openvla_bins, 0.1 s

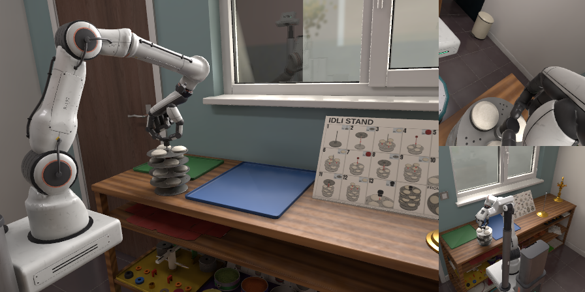R -202 -19 1276, 6 97 25, -96 -1 27, 11, tips 25 43 155, 25 87 157, 9 64 89, -14 61 80, -31 60 72. Base. Camera 1312, -6 -97 -25

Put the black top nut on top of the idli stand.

128 129 128 128 128 128 0 128 128 128 128 128 128 128 128 128 128 128 128 128 128 128 128 128 128
